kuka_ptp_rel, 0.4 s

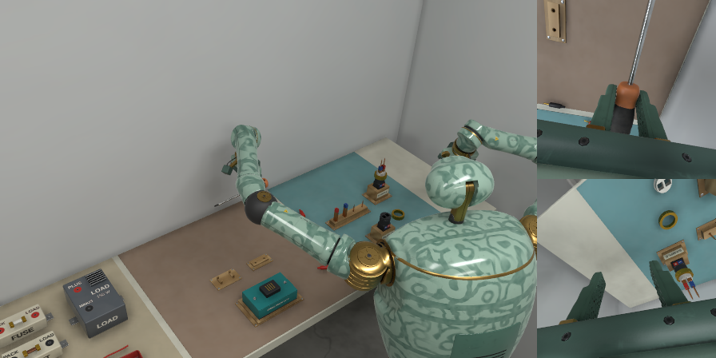R joints 122 52 -88 119 -125 110 28, 504 -214 216, 34 2 -94, -7 100 0, 58. L joints 119 50 -101 60 -122 118 81, 605 444 167, 1 0 -100, 93 36 1, 26. Torso joints 227. Base. Camera -853 755 1373, 76 -20 -61, -24 -97 2

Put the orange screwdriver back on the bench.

L: PTP_REL {A1 -3.77, A2 1.35, A3 1.50, A4 2.00, A5 0.60, A6 -3.87, A7 2.86}
L: GRIP(0.0)
